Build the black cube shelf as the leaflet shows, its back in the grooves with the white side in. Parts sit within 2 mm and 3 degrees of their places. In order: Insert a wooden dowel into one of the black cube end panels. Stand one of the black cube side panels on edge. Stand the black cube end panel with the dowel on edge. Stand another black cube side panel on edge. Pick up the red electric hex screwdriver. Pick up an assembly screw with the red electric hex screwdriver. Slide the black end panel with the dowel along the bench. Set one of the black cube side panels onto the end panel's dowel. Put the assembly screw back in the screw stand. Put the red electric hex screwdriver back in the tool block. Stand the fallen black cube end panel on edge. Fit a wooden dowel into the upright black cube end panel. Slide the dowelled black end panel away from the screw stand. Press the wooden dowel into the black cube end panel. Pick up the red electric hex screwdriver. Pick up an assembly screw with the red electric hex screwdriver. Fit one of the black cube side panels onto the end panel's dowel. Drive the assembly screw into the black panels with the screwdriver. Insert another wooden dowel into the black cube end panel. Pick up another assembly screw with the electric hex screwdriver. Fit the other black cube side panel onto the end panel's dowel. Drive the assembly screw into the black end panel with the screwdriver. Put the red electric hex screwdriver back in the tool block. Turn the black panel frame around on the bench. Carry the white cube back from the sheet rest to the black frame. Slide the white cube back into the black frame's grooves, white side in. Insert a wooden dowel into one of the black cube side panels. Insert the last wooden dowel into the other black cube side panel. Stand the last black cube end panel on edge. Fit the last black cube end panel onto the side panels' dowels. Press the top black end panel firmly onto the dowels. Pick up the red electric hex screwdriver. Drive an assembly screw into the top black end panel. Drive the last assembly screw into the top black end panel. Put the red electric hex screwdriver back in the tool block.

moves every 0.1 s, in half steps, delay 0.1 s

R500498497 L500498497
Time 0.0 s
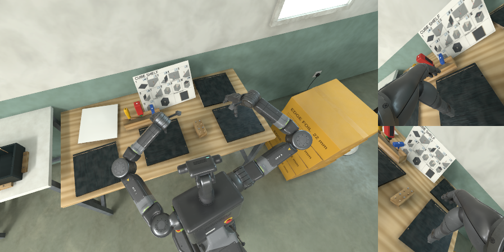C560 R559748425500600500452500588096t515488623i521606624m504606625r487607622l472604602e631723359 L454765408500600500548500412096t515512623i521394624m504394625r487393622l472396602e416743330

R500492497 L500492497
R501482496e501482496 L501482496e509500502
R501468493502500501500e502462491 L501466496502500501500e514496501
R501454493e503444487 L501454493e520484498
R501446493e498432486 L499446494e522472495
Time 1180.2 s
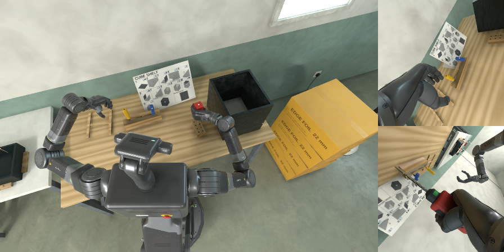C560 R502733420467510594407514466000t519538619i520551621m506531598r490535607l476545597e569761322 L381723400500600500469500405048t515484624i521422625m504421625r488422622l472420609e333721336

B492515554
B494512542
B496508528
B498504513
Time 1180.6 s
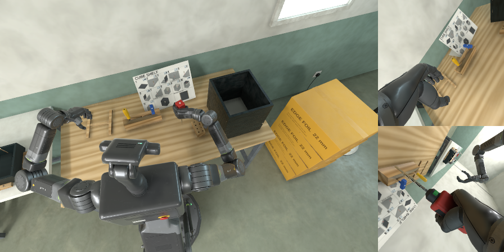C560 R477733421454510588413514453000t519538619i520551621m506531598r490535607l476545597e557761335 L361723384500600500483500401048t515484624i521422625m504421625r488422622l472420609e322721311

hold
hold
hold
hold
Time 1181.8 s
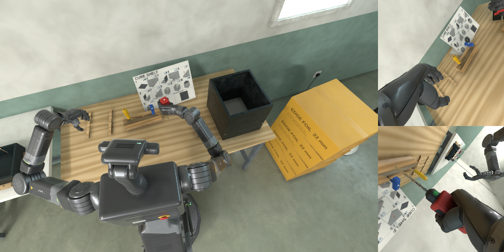C560 R458736429457510590411514456000t519538619i520551621m506531598r490535607l476545597e541764348 L360723383500600500484500401048t515484624i521422625m504421625r488422622l472420609e321721307

R388512543500508500500e393510540
R389512542500508500500e391504536
R388512543498510499500e403490537
R390512545497510500500e424474547
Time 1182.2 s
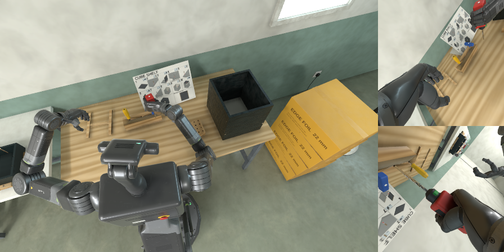C560 R433739439464510593408514463000t519538619i520551621m506531598r490535607l476545597e521767355 L360723383500600500484500401048t515484624i521422625m504421625r488422622l472420609e321721307

R394516545499508502500e442458553
R406532553500506500500e448458548
R419546558500504500500e444462537
R438558558e449468528
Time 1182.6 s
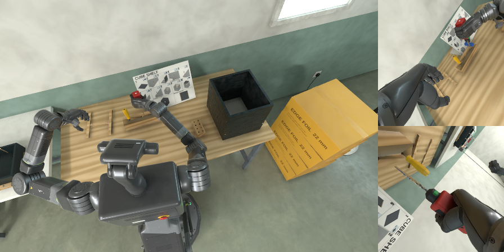C560 R415743448468510594407514467000t519538619i520551621m506531598r490535607l476545597e507761364 L359723383500600500484500401048t515484624i521422625m504421625r488422622l472420609e321721307

R457560550e463470524
R478558534e480480515
R492554517e492488509
R499544504e497496503
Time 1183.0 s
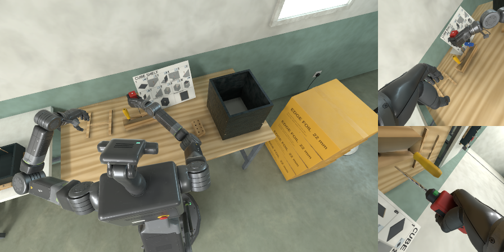C560 R405755458469510595406514468000t519538619i520551621m506531598r490535607l476545597e499755369 L359723383500600500484500401048t515484624i521422625m504421625r488422622l472420609e321721308

R503532500e502498501
R503518500e499498502
Re499498502
hold
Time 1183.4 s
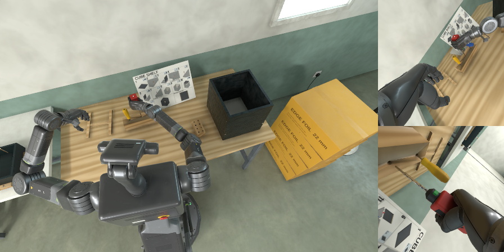C560 R405763459469510595406514468000t519538619i520551621m506531598r490535607l476545597e500755369 L360723383500600500484500401048t515484624i521422625m504421625r488422622l472420609e321721308

hold
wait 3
R505496497
R507496498
hold
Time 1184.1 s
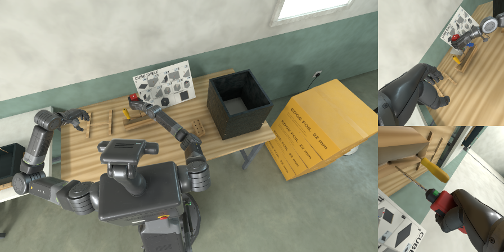C560 R405763459469510595406514468000t519538619i520551621m506531598r490535607l476545597e500755369 L360723383500600500484500401048t515484624i521422625m504421625r488422622l472420609e321721308

hold
hold
R501496498
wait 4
R501506498500502500500
R501518498
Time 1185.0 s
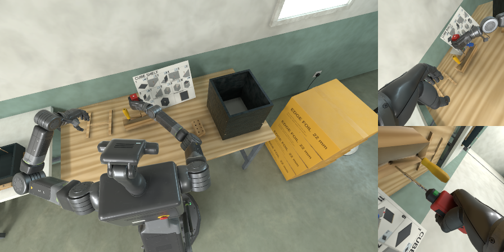C560 R405763459469510595406514468000t519538619i520551621m506531598r490535607l476545597e500755369 L360723383500600500484500401048t515484624i521422625m504421625r488422622l472420609e321721308

R501528498
R503526500
R504514501
hold
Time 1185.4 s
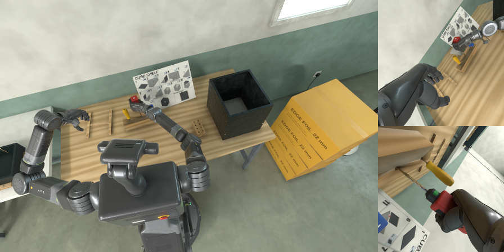C560 R405768459470510595406514469000t519538619i520551621m506531598r490535607l476545597e500755369 L360723383500600500484500401048t515484624i521422625m504421625r488422622l472420609e321721308

hold
R503496497499500502500
hold
hold
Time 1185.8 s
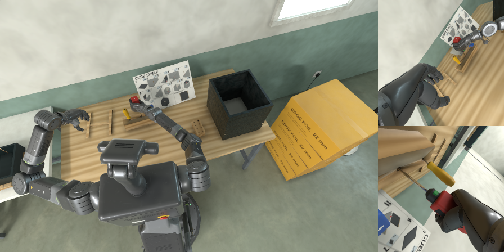C560 R405768459470510595406513469000t519538619i520551621m506531598r490535607l476545597e500755369 L360723383500600500484500401048t515484624i521422625m504421625r488422622l472420609e321721308

hold
R501506498
R501516498
R501526498
R500528497e515454535
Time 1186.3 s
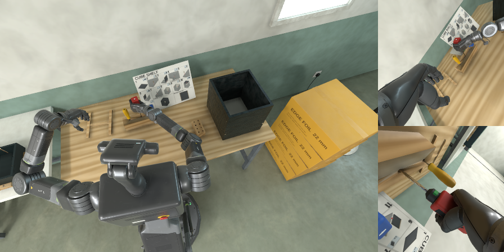C560 R405769459470510595406513469000t519538619i520551621m506531598r490535607l476545597e500754370 L360723383500600500484500401048t515484624i521422625m504421625r488422622l472420609e321721308

R501532498e515430551
R506538499e508430548
R507550501
R507558498
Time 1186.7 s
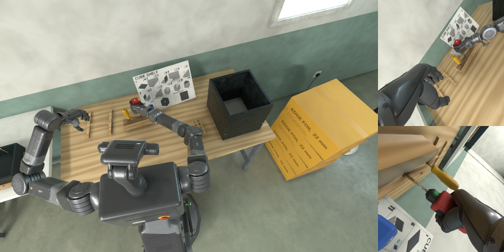C560 R405773459469509595406513468000t518538619i520551621m505531598r490535607l476546597e503744377 L360722382500600500484500401048t515484624i521422625m504421625r488422622l472420609e321721307

R501536498504500501500
R501514498
R503504497
hold
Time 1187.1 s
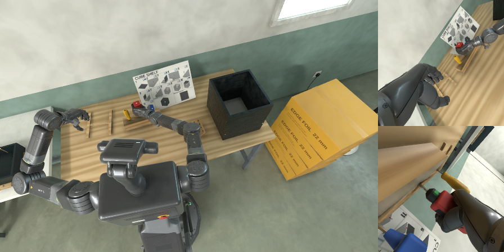C560 R405782459470511595406514468000t519538619i520551621m506531598r490535606l476545597e501742379 L359723383500600500484500401048t515484624i521422625m504421625r488422622l472420609e321721308

R501498498502500501500
hold
hold
R501498498502500501500t500522491i499488495m501494490l503496497
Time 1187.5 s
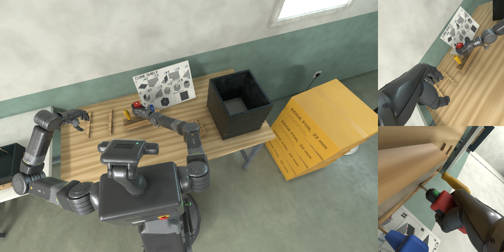C560 R405782459469510595406514468000t519538619i520551621m506531598r490535606l476545597e501741379 L360723383500600500484500401048t515484624i521422625m504421625r488422622l472420609e321721307

Rt500507498i500497499m500498497r500499500l501498499
Rt500499500i501501500m500501500r500501500l499500500
Rr500502500l500501500
Rt499500500i501501500m500502500r500503500l501501500
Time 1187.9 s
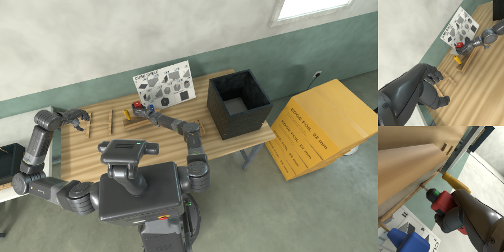C560 R406782459469510595406514468000t520535620i520553621m506531599r490535607l477547598e501741379 L360723383500600500484500401048t515484624i521422625m504421625r488422622l472420609e321721308

Rt499500500i501501500m500502500r500503501l500501500
Rt497493502i501509502m499513510r500517508l497509505
Rt495482504i500520503m499531520r498533512l496523510
Rt495473503i500530502m498543521r499532511l497533509
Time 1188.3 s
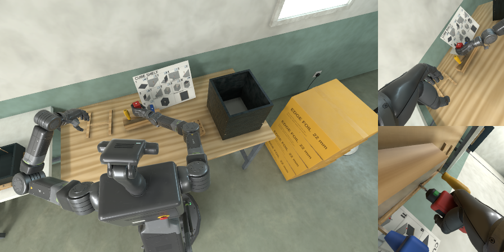C560 R405782459469510595406514468000t519532621i521557622m506537603r489542610l476552601e500741379 L360723383500600500484500401048t515484624i521422625m504421625r488422622l472420609e321721307

Rt496469500i500525501m499530512r499526506l499533503
Rt499479500i500517501m500525506r500523503
Rt500494500m500516502r500517501l501506499
Rt502503501r500511500l500502499
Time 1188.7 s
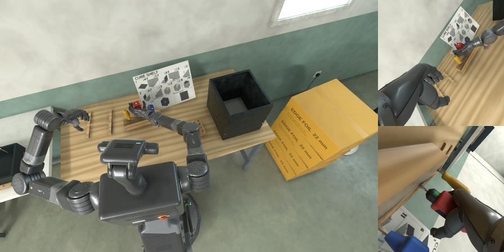C560 R405782459469509595406514468071t514499623i521589625m504580624r488581622l472591608e500741379 L360723383500600500484500401048t515484624i521422625m504421625r488422622l472420609e321721307

Rt501504501m500505500
Rt500502500
Rl499503499
hold
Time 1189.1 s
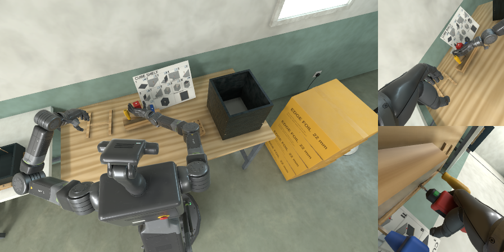C560 R405782459469509595406514468075t515502624i521592626m504591626r488592622l473590609e500741379 L360723383500600500484500401048t515484624i521422625m504421625r488422622l472420609e321721307

hold
R504498495
R508498478
R513494462e536556468
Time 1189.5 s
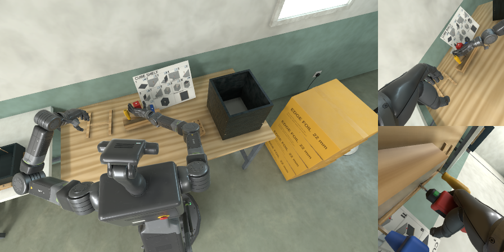C560 R405782459469509595406514468075t515502624i521592626m504591626r488592622l472592608e501742379 L360723383500600500484500401048t515484624i521422625m504421625r488422622l472420609e321721307

R515490456e543538478
R516488461e538498500
R513492464e532472518
R512496466e529470518
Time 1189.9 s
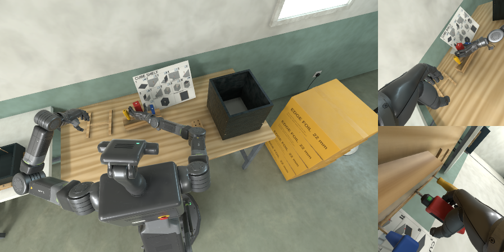C560 R408781452469510595406513468075t515502624i521592626m504591626r488592622l472592608e508747375 L360723383500600500484500401048t515484624i521422625m504421625r488422622l472420609e321721308

R513498464e527476514
R516492454
R524488432
R529480416
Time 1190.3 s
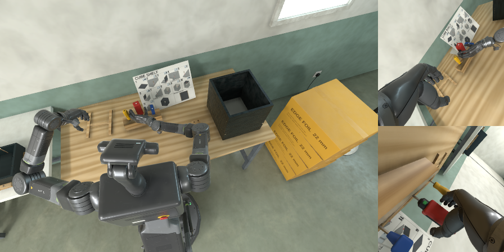C560 R410781443469509595406514468075t515502624i521592626m504591626r488592622l472592608e514742378 L360723383500600500484500401048t515484624i521422625m504421625r488422622l472420609e321721308

R529468413e545450518
R526452420e530426527
R523440426e520408532
R520440437e513418526
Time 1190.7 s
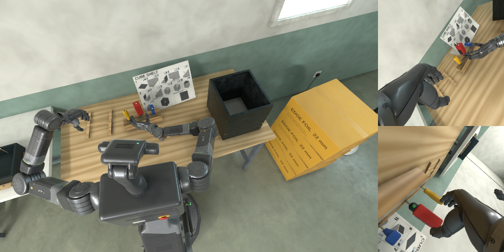C560 R415774427469509595406514468075t515502624i521592626m504591626r488592622l472592608e523733382 L360723383500600500484500401048t515484624i521422625m504421625r488422622l472420609e321721307

R517450450e508434519
R512466469e501454511
R507482485
hold
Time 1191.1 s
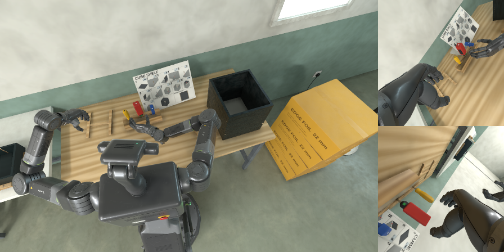C560 R418766419470510595406514468075t515502624i521592626m504591626r488592622l472592608e525720385 L360723383500600500484500401048t515484624i521422625m504421625r488422622l472420609e321721307

hold
hold
R501496498
hold
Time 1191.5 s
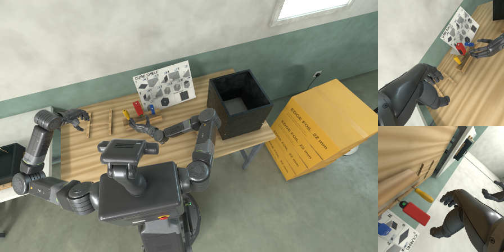C560 R418766419470510595406514468075t515502624i521592626m504591626r488592622l472592608e524719386 L360723383500600500484500401048t515484624i521422625m504421625r488422622l472420609e321721307

hold
R501496498
hold
hold
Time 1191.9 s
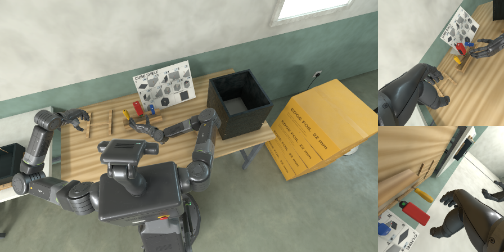C560 R418766418469510595406514468075t515502624i521592626m504591626r488592622l472592608e524719386 L360723383500600500484500401048t515484624i521422625m504421625r488422622l472420609e321721307

hold
hold
hold
hold
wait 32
done
